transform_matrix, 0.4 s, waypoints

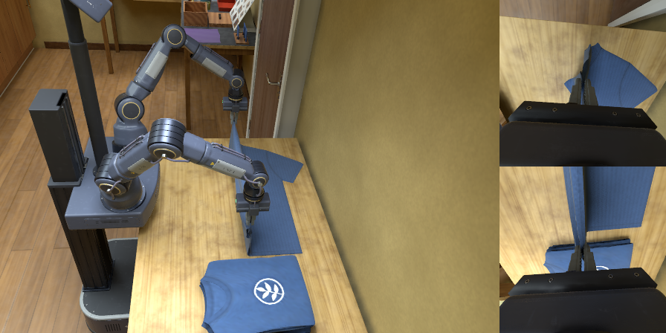R 511 -308 189, 0 0 -100, 100 0 0, 5. L 512 312 188, 0 0 -100, 100 -1 0, 6. Base. Camera 309 -1176 1206, 15 74 -65, 99 -13 9
right matrix: -0.003 1.000 0.005 0.511 1.000 0.003 0.000 -0.308 0.000 0.005 -1.000 0.189; gripper: 0.005
left matrix: 0.006 1.000 0.004 0.512 1.000 -0.006 -0.001 0.312 -0.001 0.004 -1.000 0.188; gripper: 0.006
base: 0.000 0.000 0.000

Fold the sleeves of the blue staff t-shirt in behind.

right matrix: -0.003 1.000 0.005 0.553 1.000 0.003 -0.001 -0.308 -0.001 0.005 -1.000 0.230; gripper: 0.006
left matrix: 0.006 1.000 0.004 0.553 1.000 -0.006 0.001 0.313 0.001 0.004 -1.000 0.230; gripper: 0.007
